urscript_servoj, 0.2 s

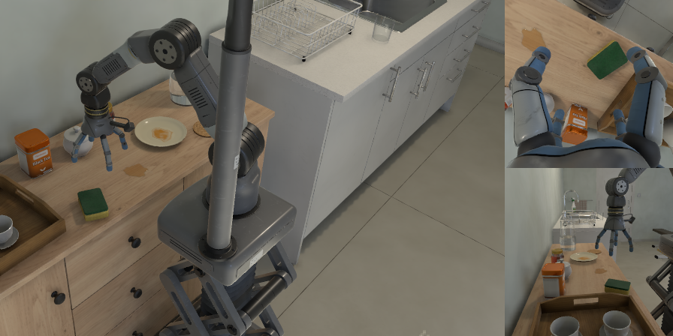R joints -14 30 102 -1 47 -55, 401 92 168, 0 -1 -100, 36 93 0, 124, tips 0 -69 123, 68 0 123, 0 68 123, -68 0 123. Torso joints 266. Camera -599 887 1151, 42 -66 -62, -79 -61 10
servoj([-0.2398, 0.5313, 1.7864, -0.0091, 0.8197, -0.9534])
rq_move(5)
set_thumb([0.000, -0.069, 0.123])
set_index([0.068, 0.000, 0.123])
set_middle([0.000, 0.068, 0.123])
set_ring([-0.068, 0.000, 0.123])
set_torso([0.266])

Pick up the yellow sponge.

servoj([-0.2994, 0.6030, 1.8019, -0.0002, 0.7392, -0.8388])
rq_move(3)
